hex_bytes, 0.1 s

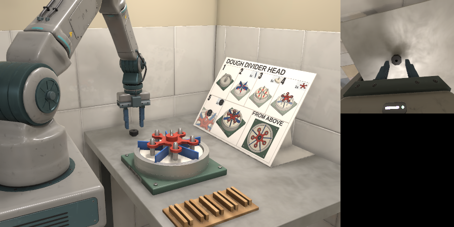R -132 393 1134, 0 100 0, 93 0 37, 44. Base. Camera 1257, 0 30 96, 100 0 0

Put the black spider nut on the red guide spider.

7FB7F0841800800800999800800800
